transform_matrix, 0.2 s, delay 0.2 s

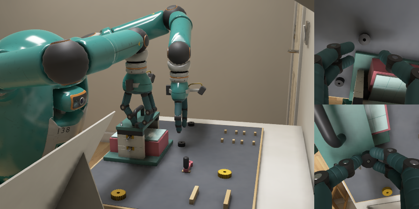R 393 -8 939, 0 1 -100, 100 -8 0, 11, tips 0 -14 144, 12 12 145, -12 15 145. L 457 151 886, 1 0 -100, 27 -96 0, 35, tips 0 27 146, 12 -26 147, -12 -26 147. Base. Camera 898 -932 1285, -42 87 -27, 90 43 -2
right matrix: 0.083 0.997 0.000 0.393 0.997 -0.083 0.009 -0.008 0.009 -0.001 -1.000 0.939; gripper: 0.011; thumb: 0.000 -0.014 0.144; index: 0.012 0.012 0.145; middle: -0.012 0.015 0.145
left matrix: 0.962 0.273 0.005 0.457 0.273 -0.962 0.002 0.151 0.006 -0.001 -1.000 0.886; gripper: 0.035; thumb: 0.000 0.027 0.146; index: 0.012 -0.026 0.147; middle: -0.012 -0.026 0.147
base: 0.000 0.000 0.000

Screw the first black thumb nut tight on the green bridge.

right matrix: 0.092 0.996 0.000 0.395 0.996 -0.092 0.005 -0.010 0.005 0.000 -1.000 0.941; gripper: 0.016; thumb: 0.000 -0.018 0.144; index: 0.012 0.015 0.145; middle: -0.012 0.018 0.146
left matrix: 0.962 0.273 0.005 0.458 0.273 -0.962 0.003 0.150 0.006 -0.001 -1.000 0.886
